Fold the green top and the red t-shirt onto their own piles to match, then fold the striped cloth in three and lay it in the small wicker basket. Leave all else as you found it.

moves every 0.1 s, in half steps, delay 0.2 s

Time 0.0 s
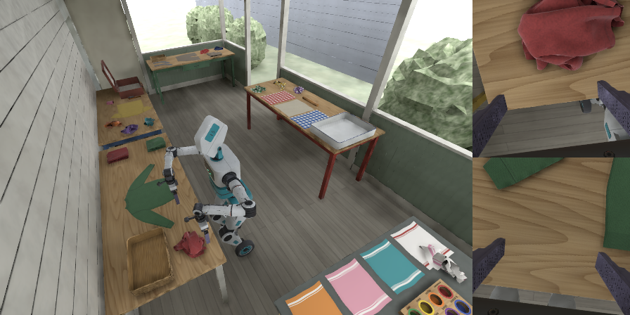C539 R372837548500600500456500590128e361781621 L438837464500600500456500590128e513768461

hold
R492488517499504503500 L510488494496492500500
R478468541500510504500 L525472483489478502500
R469454561500514507500 L533460477487470501500
R469452564500516507500e498458565 L536458475487468501500
R469454564500516507500e503452562 L538458474484466501500
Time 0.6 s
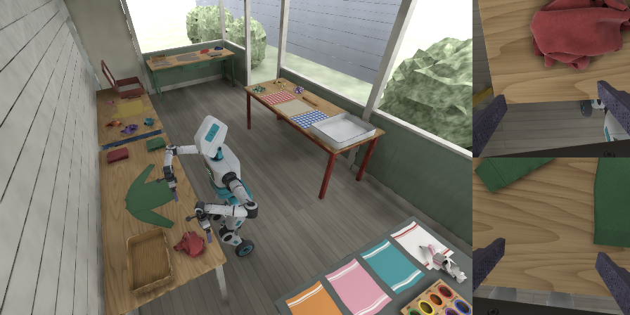C539 R369833553497600500460499592128e360780625 L441833462499600495446504584128e516771461

R469452564501514506500e504464561 L538458474484466501500
R468454562501514506500e508466556 L538458474486468499500
R468456559500514507500e513460555 L537460477487470501500
R472456557500514507500e514466553 L536462478487472501500e510498508
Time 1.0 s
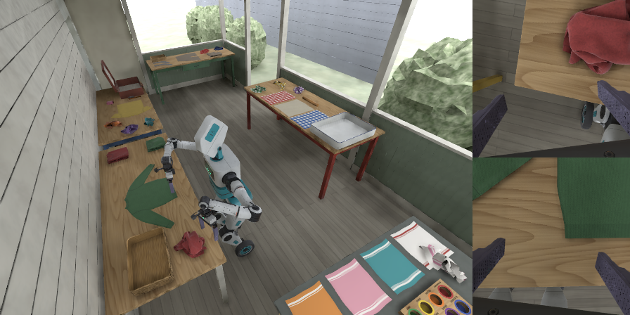C539 R363822568492600500471498596128e360771639 L449824457500599484427511567128e520779461

R473458556501514506500e516470549 L533462477486472499500e521462515
R472460557501514506500e519468547 L536460478486470499500e531444523
R468456559502514508500e523466549 L537460477487470501500e536434532
R468454562501514509500e527466552 L539458476487468501500e538424542
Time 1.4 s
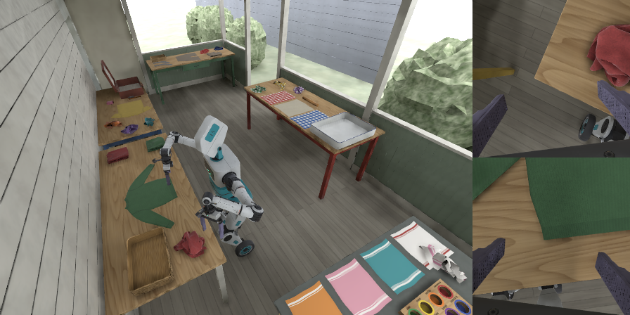C539 R356813580487599501481497598128e363764651 L456815452504597474414517548128e522780462

R469452564500514507500e526474550 L539456476485468502500e535420549
R469452564500516507500e527476547 L539456476485468502500e529420555
R469452564501516506500e532470544 L539456476485468502500e523420561
R469452564502514508500e535470542 L540456478485468502500e515424563
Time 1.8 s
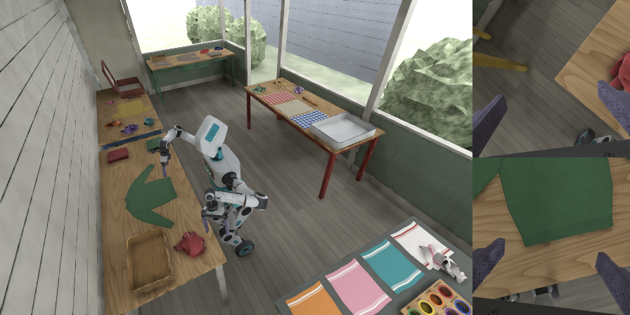C539 R350803594481598503492496600128e369758663 L465806446510593465405519524128e530765471

R466452563501514509500e533476538 L540456478485468502500e509428565
R467454565500516507500e534478536 L540456478485468502500e502444553
R469454564500516507500e536476532 L537456477484468501500
R469452564501516509500e531482528 L539456476485468502500
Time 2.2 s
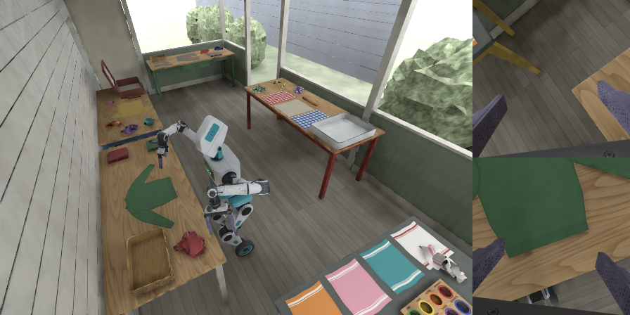C539 R342791610476597505506496600128e378751674 L475795441519589458402518495128e534745487

R468452562501516509500e521492522 L540456478485468502500
R467452565501514509500e516498518 L541456479484468501500
R467452565501514509500e515498517 L540456478486468499500
R469452564501516509500 L540456478487468501500e494488509
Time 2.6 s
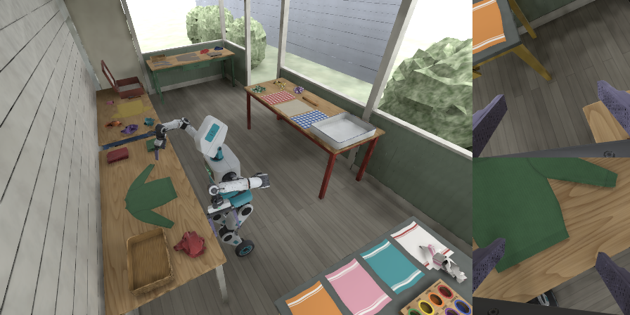C539 R336782622472596508516497599128e383749678 L482787436527585454405515472128e534742491

R469452564502516508500 L541456479485468502500e494490506
R469452564502516508500 L541456479484468501500
R469454564501516509500e515488505 L540456480484468501500
R467454565501514509500e519482505 L540456480484466501500
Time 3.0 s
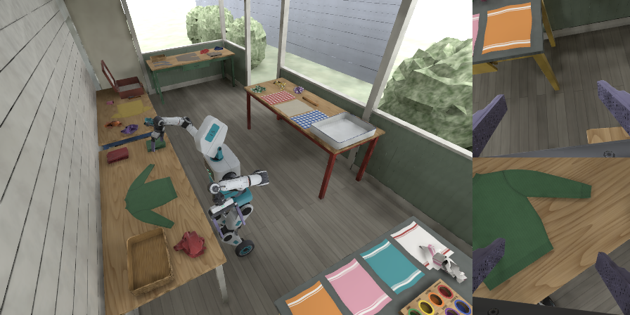C539 R328770638467594512529498596128e386748682 L492776431539580453416509446128e532737494

R469452564501514509500e517480501 L541456479485468502500
R472456557500514507500e512482497 L537460480487472501500
R484474535 L522478489491482501500
hold
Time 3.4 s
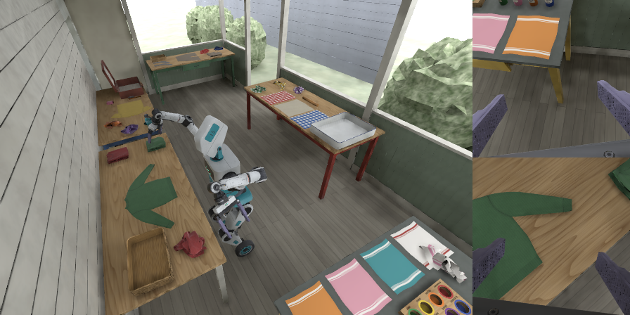C539 R322761650464592515538500593128e389745682 L500767427547576455430502429128e530734496

R498500501 L500498500
R499500498501502502500
hold
hold
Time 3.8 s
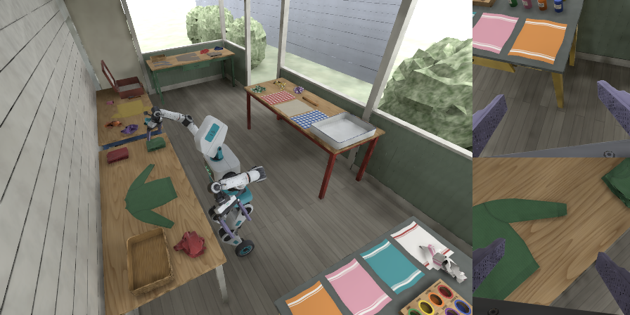C539 R321759653463592516540500592128e390744682 L502765426550575456434500425128e529733496

R494500525505512504500
R488500550508524509500
R484500559509528511500
R484498559511528510500e508498505
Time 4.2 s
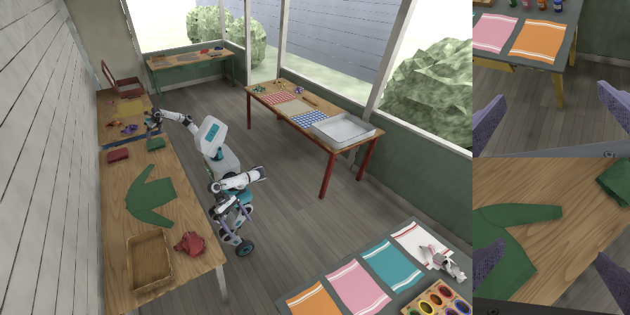C539 R320759656462590521546499589128e390744682 L502765426550575456434500425128e529733497

R486498558511528510500
R486496558509530511500
R487498559509530511500 L500500500
R487500559511528510500
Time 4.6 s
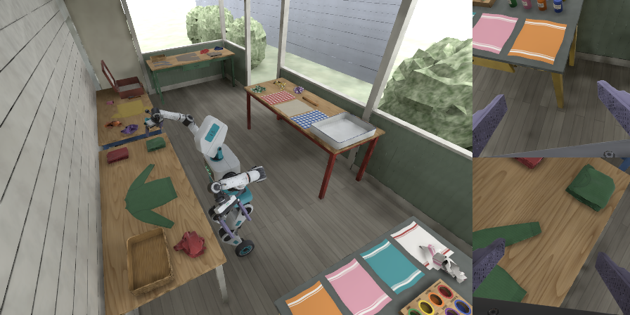C539 R317759669461585535564497577128e391744684 L502765426550575456434500425128e529733497

R488498557511528510500
R488496557511528510500
R488496557512528512500
R489498554509526511500
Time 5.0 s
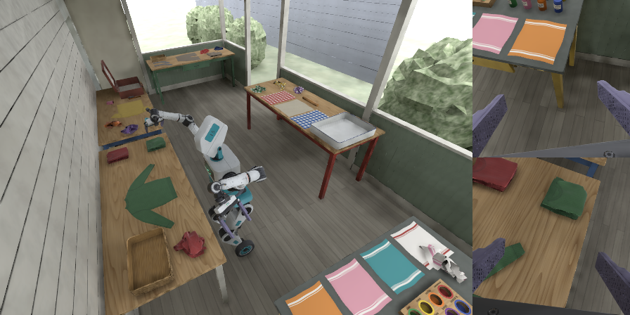C539 R314758683465579551581498559128e391745684 L502765426550575456434500425128e529733497

R492500533506516506500
hold
hold
hold
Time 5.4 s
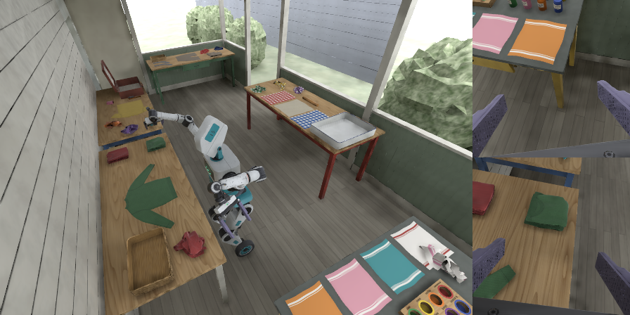C539 R312758691469574559588499548128e390746684 L502765426550575456434500425128e529733497

hold
B500500497
B500500491
B500500483
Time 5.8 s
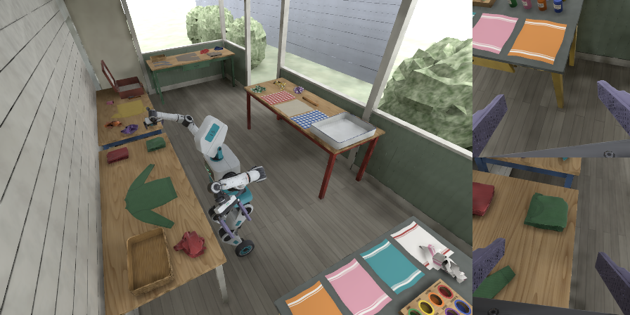C539 R313758691468574559588499548128e390746684 L502765426550575456434500425128e529733497

B500500476
R501500502500502500500 L498500501 B500500470
R501500502 B500500464
R501500502 B500500458
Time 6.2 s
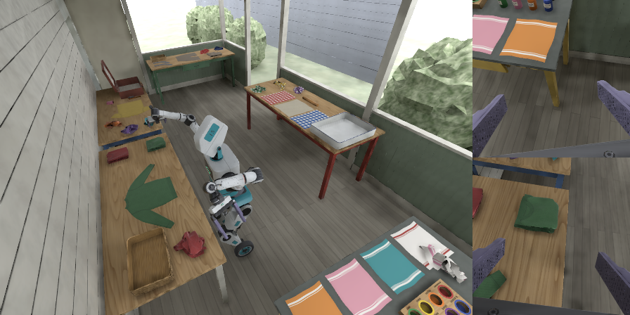C539 R319758700472574561590499543128e394746688 L492765425547575453429500429128e524733494

L498500501 B500500452
R501500502 B500500446
B500500441
R501500502 L499500498 B500500437
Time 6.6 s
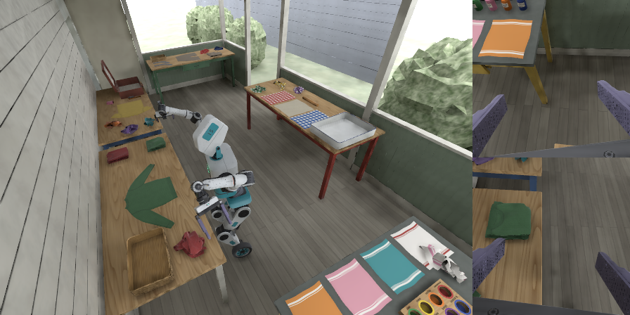C539 R335758720481574564596499529128e407746697 L469766424540575447421500439128e512733488

B500500433
L498500501500502500500 B500500428
B500500425
B500500422
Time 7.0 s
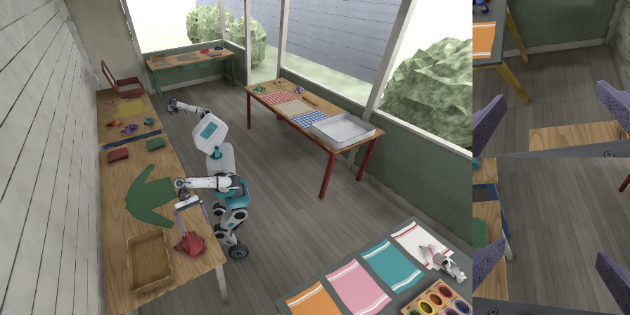C539 R367758748496574567600499507128e435746710 L432766429527575439409500459128e485733482

B500500420
R502500499 B500500418
B500500416
B500500415
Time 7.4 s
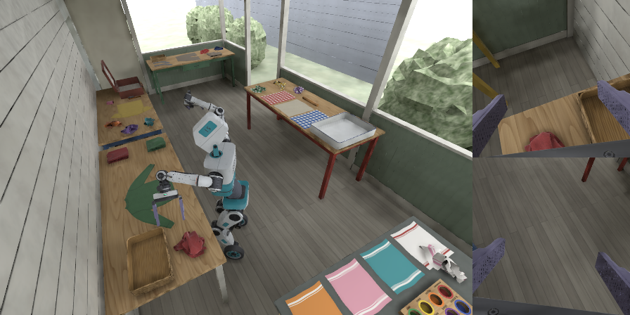C539 R408758769512574566599499483128e465746716 L394766444512575434402500482128e459733483

B500500416
R500500500 B500500417
B500500417
B500500418
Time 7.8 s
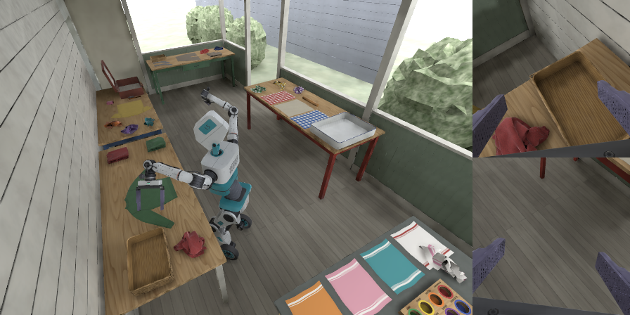C539 R456758780528574561591499459128e497746714 L359766469495574433400500508128e432733490

B500500421
B500500423
B500500426
B500500430
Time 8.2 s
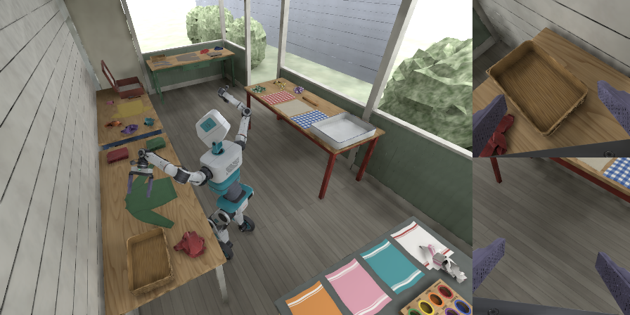C539 R502758778542574552578499438128e526746705 L333766501479574437405500532128e408733503

B500500434
L499500498500500500500 B500500439
R498500501 B500500444
B500500449
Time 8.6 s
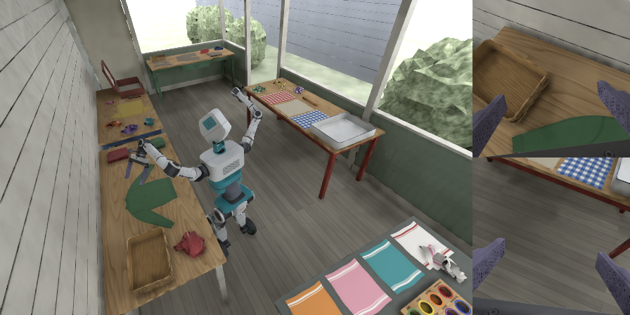C539 R535758770551574544566499425128e543746695 L319766528468574442413500548128e395733515

B500500454
L501500497 B500500460
B500500466
R497498499 B500500473
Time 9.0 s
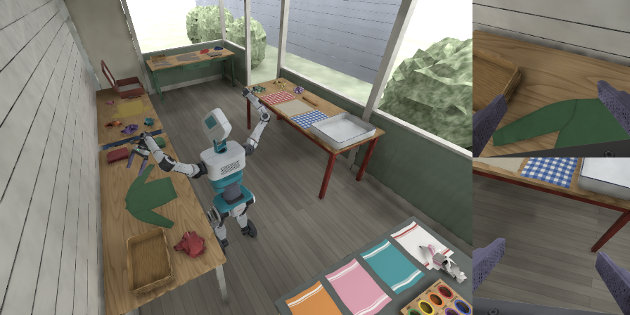C539 R561758759557574536554499416128e559746683 L311765551460574447421500561128e384733528

B500500480
R498500501500500500500 B500500486
R498500501 L501500497 B500500493
hold
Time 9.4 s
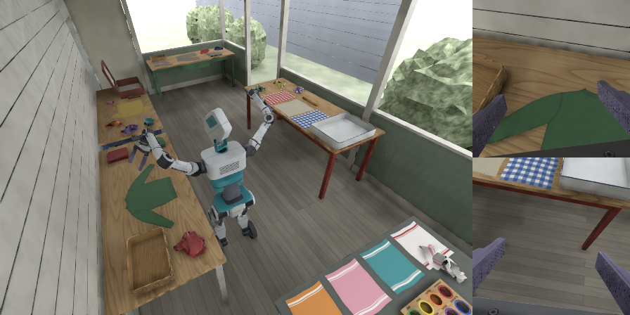C539 R574758752559574531547499412128e566746675 L309765564456574450426500567128e379733536

hold
hold
hold
B501500500
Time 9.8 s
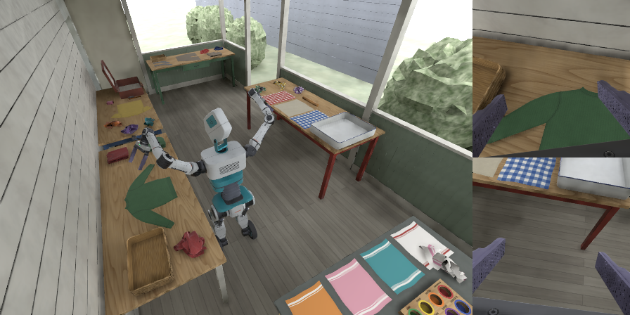C539 R574758751559574531547499412128e567746674 L309765564455574451426500567128e379733537

B509500500
B522500500
B537500500
B548500501
B556500501
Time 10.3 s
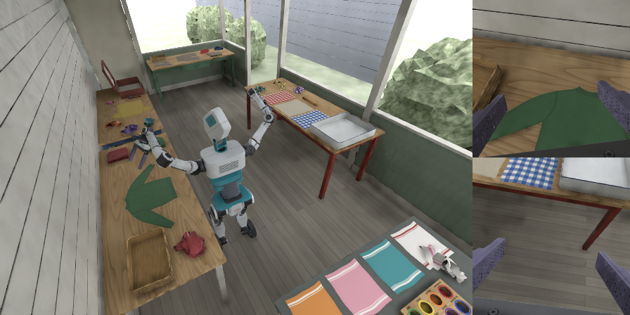C539 R572758756559574531547500412128e565746678 L306765569455575451426500567128e377733540

B559500500
B558500500
B552500501
B543500501
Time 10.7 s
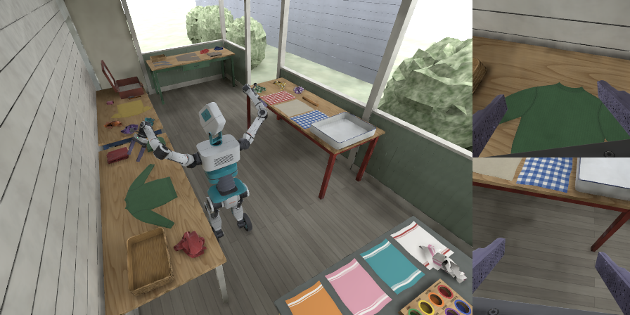C539 R561758779559574531547499412128e555746699 L295765592455574451426500567128e367733561

B531500500
B516500500
B504500502
B500500506
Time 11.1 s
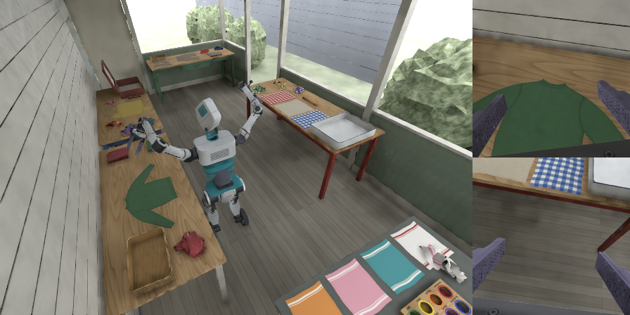C539 R553758796560574531547499412128e546746718 L287766608456574450426501567128e358733580

B501500512
B503500520
B505500527
R497500499 L501500497 B507500533
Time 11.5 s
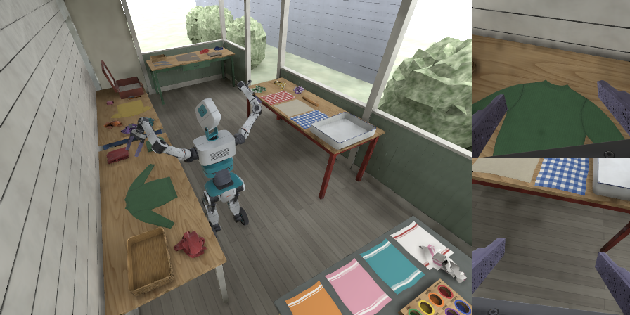C539 R549758798558574533549499413128e544746720 L288765603457574449424500565128e359733578

B508500539
R497500502 B508501545
B509501551
B510500556
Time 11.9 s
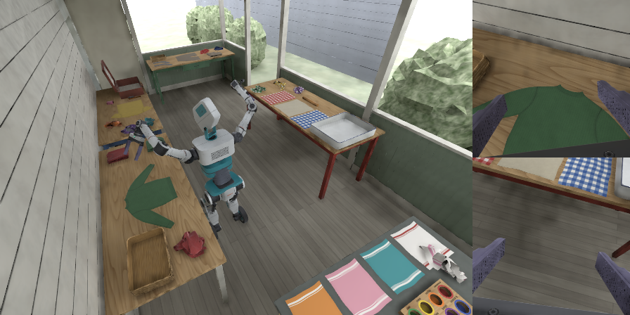C539 R529758810555574539558499419128e534746730 L291765588462574445418500557128e364733571

L499500498 B511500561
L502500499 B511501566
R498500501 B512501570
R497498499 B513501573
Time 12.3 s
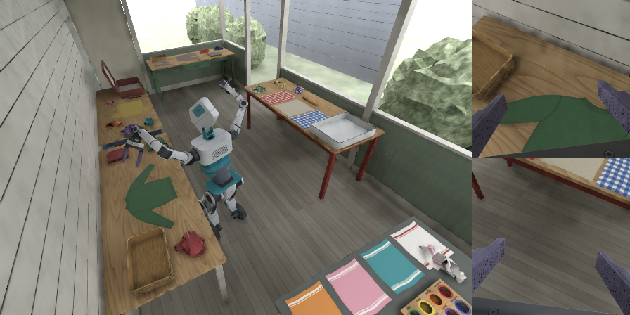C539 R489758826546574549573499432128e508745750 L301765560474574439408500539128e377733557

B513501576
B514501579
B514501581
B514501583
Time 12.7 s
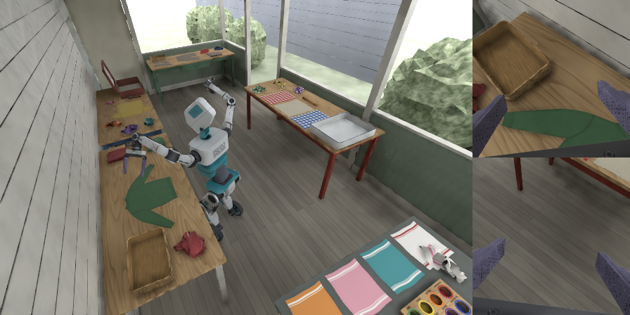C539 R441758834534574558587499451128e476745765 L319765532489575434401500517128e393733547

B515501584
L502500499 B515501584
B515501584
B514501583
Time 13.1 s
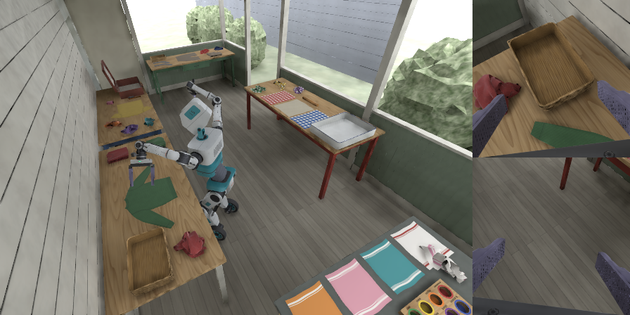C539 R387758830518574564597499474128e439745772 L346765507506575434400500492128e414734540

B514501582
B514501581
B514501578
B513501575
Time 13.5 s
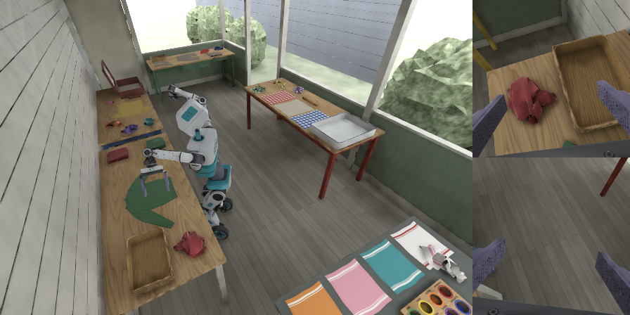C539 R343758815503574567600499496128e411745771 L373766492520575436405500470128e430734538

B512501572
B512501568
B511501564
L497500499 B510501559
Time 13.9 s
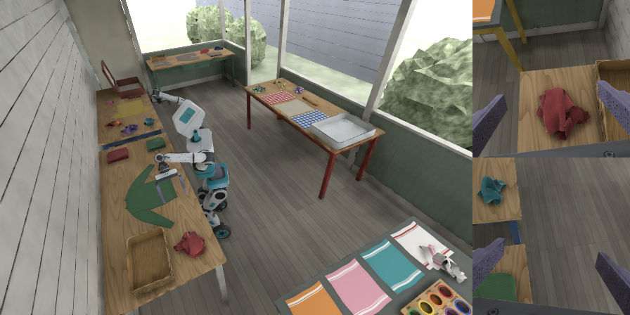C539 R302758791488574566598499518128e377745762 L404766482534575443414500449128e450734541

B509500554
B509500548
R501500502 B508500543
R501500502 B507500537
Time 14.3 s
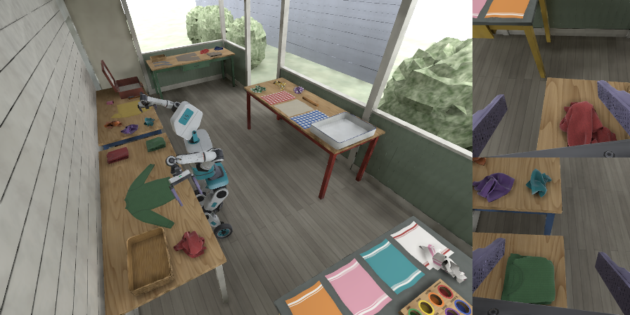C539 R273758763476574563593499537128e348745748 L432766480544575450425500434128e467733547

L500500500 B505500530
B504500523
R501502502 L498498501 B503500517
R502500503 L497498499 B502500510
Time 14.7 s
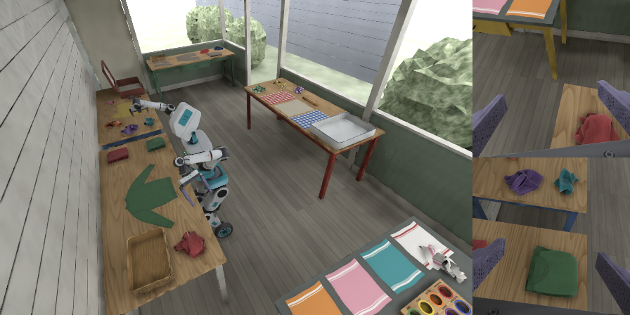C539 R261758749470574560589499545128e339745741 L444766480548575454431500427128e472733550

hold
R501500502
hold
hold
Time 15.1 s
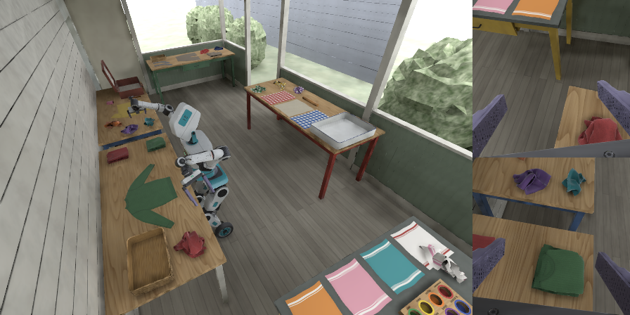C539 R258758745469574559588499547128e335746738 L447765481550575456433500426128e474733551

R500504496499498498495 L494504501500502500495
R505524478496492493500 L469522507508512502500
R510548459491486489490 L441542515517522504490
R511560449489482486500 L427554519518528503500
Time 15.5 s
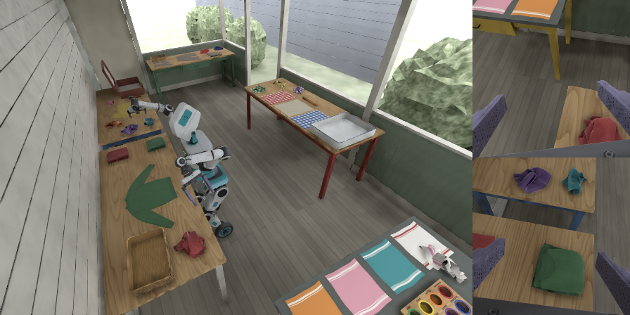C539 R258759744469575558587499548128e335746738 L446766481549575455432500427128e474733551

R510560447489480486493e498516513 L424554521517530504494
R511560449489480486500e499512510 L425554523518528506500
R513558448486482485495e495518510 L426554522519528505495
R513558448486482485500e491520508 L426554522519528505500
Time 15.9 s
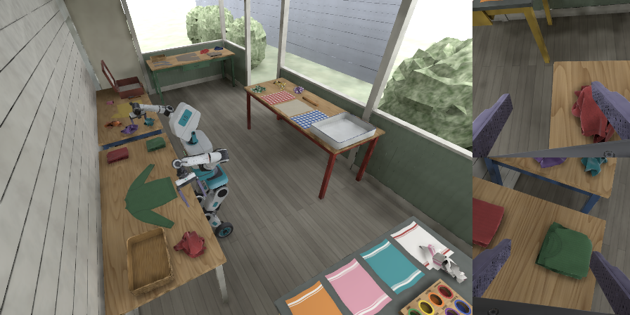C539 R260771733469582548580495560112e335749741 L430777485538582456418507443112e473735546

R513560448488482484495 L426552522520528506495
R513560448489482486500 L426552522520528506500
R513558448489482486495 L426552522519528505494
R514558449488480484500 L426552522518528506500
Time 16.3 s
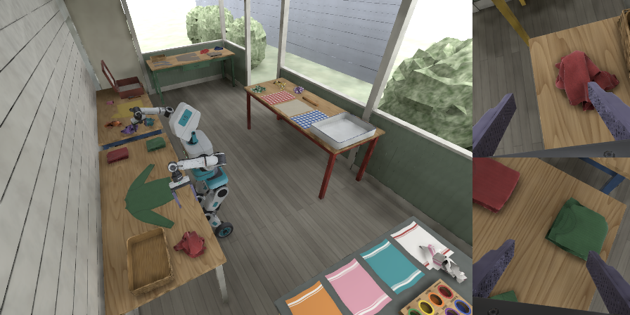C539 R263784722473589537570492571102e333753743 L414789490526589462408511463102e468738539

R513558448486480485495 L426552522518530506495
R513556448487482487500 L428552523518530506500
R514558449489482486494 L428552523519528505495
R514558449489480486500e492510498 L426552524519528505500
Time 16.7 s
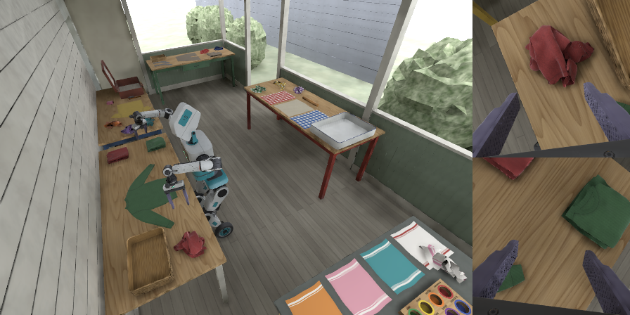C539 R266797711478594525558492581092e331758744 L398800495516594470402512485091e462740533

R513556448488480484495 L428552523518528506495
R515556448488482484500 L428550523519528507500
R515556448487482487495 L428550523519528507494
R515556448487480487500 L429550525519528505500
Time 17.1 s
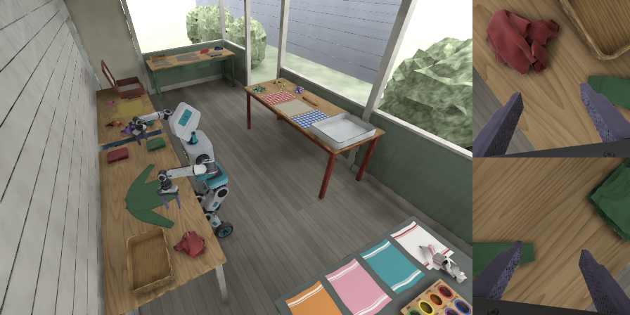C539 R269809699486598515545493589081e329760743 L383812501508598480401510508081e452743527

R515556448489482486494 L429550525518528506495
R514556449489482486500 L428550523518528506500
R513552452487482487500 L434546522518526506500
R508532471492490491500 L459528513510516505500
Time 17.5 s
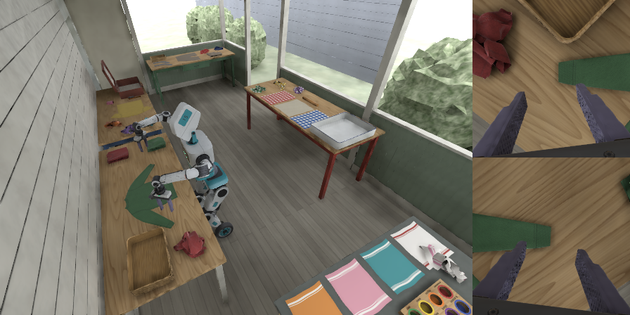C539 R272823687496600504529497596070e324764740 L365824507502600495405504532070e437746522

R504510491 L487510506504506502500
hold
hold
R498500501 L499500498
